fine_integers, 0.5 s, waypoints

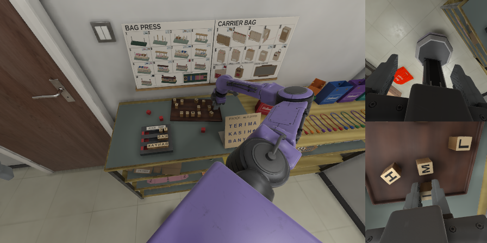R 396 -668 50, 14 -10 -99, 79 -59 17, 21. L 427 176 406, 0 0 -100, 0 -100 0, 94. Head -46 51. Camera 103 -56 687, 43 -45 -78, -72 -69 0
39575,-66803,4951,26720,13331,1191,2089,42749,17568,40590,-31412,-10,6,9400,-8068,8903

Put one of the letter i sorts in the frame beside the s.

41161,-58721,9703,26984,13287,972,0,42714,17633,40598,-31417,-35,-1,9400,-8060,8902
